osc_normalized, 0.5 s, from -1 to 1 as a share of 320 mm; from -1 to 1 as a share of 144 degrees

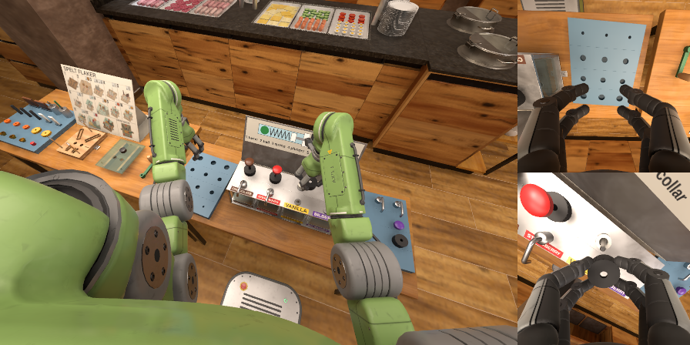R 487 -53 232, 0 0 -100, 58 -82 0, 28, tips 19 -22 146, 18 22 146, -18 22 146, -18 -22 146. L 486 415 230, 0 0 -100, 4 100 0, 44, tips 18 30 146, 18 -30 147, -18 -30 147, -18 30 147. Base. Camera 101 21 826, 52 16 -84, 28 -96 0

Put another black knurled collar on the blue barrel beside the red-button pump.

[0.074, 0.055, -0.040, 0.000, 0.000, 0.000, 0.79, 0.000, 0.000, 0.000, 0.000, 0.000, 0.000, 0.000, 0.000, 0.000, 0.000, 0.000, 0.000, 0.001, 0.001, -0.001, 0.000, 0.000, 0.000, 0.30, 0.000, 0.000, 0.000, 0.000, 0.000, 0.000, 0.000, 0.000, 0.000, 0.000, 0.000, 0.000, 0.000, 0.000, 0.000]
